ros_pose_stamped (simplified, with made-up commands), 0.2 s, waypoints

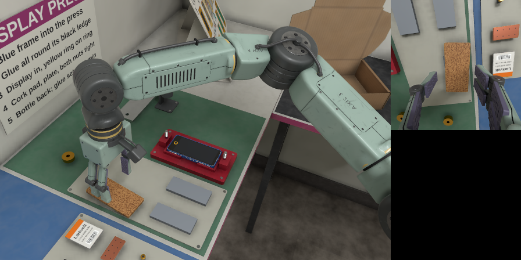R 728 263 66, -1 -1 -100, -18 98 -1, 68. Base. Camera 323 516 661, 45 -57 -69, -75 -66 6
pose: {position: {x: 0.7275, y: 0.2625, z: 0.0664}, orientation: {x: 0.089, y: -0.996, z: 0.003, w: 0.003}}
gripper: {position: 0.0677}
base: {forward: 0.0000, left: 0.0000, turn_left: 0.000}

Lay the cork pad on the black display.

pose: {position: {x: 0.7285, y: 0.2646, z: 0.0616}, orientation: {x: 0.094, y: -0.996, z: 0.001, w: 0.002}}
base: {forward: 0.0001, left: 0.0000, turn_left: 0.000}
